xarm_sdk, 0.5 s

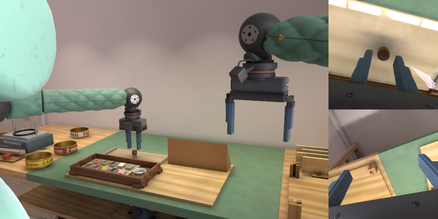R 604 -146 266, 0 0 -100, 0 100 0, 110. L 865 432 63, 0 0 -100, 14 -99 0, 36. Camera 6 -296 437, 82 54 -19, 55 -84 -3
right.set_servo_cartesian([604.3, -146.5, 266.2, -179.9, -0.1, 180.0])
right.set_gripper_position(850)
left.set_servo_cartesian([865.5, 431.6, 63.3, 179.9, 0.0, 7.8])
left.set_gripper_position(277)

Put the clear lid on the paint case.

right.set_servo_cartesian([604.3, -146.3, 266.2, -179.9, -0.1, 180.0])
left.set_servo_cartesian([865.0, 431.2, 40.1, 179.8, 0.0, 7.9])
